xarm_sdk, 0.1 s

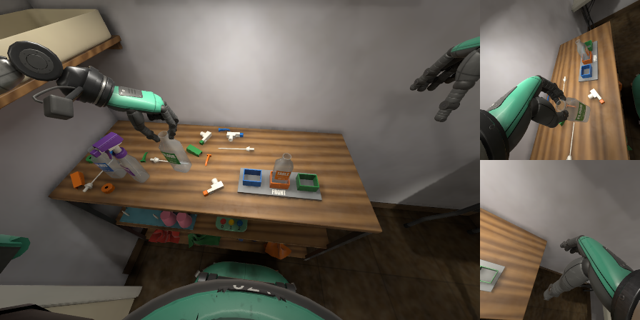R 477 -351 355, 0 0 -100, 98 -18 0, 96, tips 15 -12 123, 21 106 124, 4 106 125, -13 107 122, -28 104 102. L 415 244 258, 4 -3 -100, -54 84 -5, 18, tips 15 -28 124, 23 -62 125, 6 -61 125, -10 -42 56, -22 -41 52. Base. Camera 127 9 543, 62 8 -78, 11 -99 -1
right.set_servo_cartesian([477.2, -351.2, 355.4, 179.9, 0.2, 79.9])
right.set_gripper_position(850)
right.move_thumb(15.0, -12.0, 123.1)
right.move_index(21.1, 105.6, 124.2)
right.move_middle(4.0, 106.3, 125.3)
right.move_ring(-12.5, 106.7, 121.6)
right.move_little(-28.1, 104.4, 102.2)
left.set_servo_cartesian([415.3, 243.7, 257.6, -177.1, 1.2, -147.3])
left.set_gripper_position(161)
left.move_thumb(14.8, -28.3, 124.3)
left.move_index(23.4, -61.6, 125.2)
left.move_middle(6.0, -61.5, 125.2)
left.move_ring(-9.7, -41.9, 56.5)
left.move_little(-21.8, -41.3, 51.7)
base.move(0.0, 0.0, 0.0)

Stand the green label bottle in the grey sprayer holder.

right.set_servo_cartesian([477.4, -351.6, 355.2, 179.9, 0.2, 79.9])
right.move_thumb(14.9, -12.0, 123.1)
left.set_servo_cartesian([411.8, 190.6, 304.0, -175.5, 1.5, -148.1])
left.set_gripper_position(32)
left.move_thumb(16.3, -44.9, 119.8)
left.move_index(22.0, -52.9, 122.3)
left.move_middle(5.5, -54.2, 121.8)
left.move_ring(-10.7, -42.8, 55.6)
left.move_little(-21.8, -42.2, 50.8)
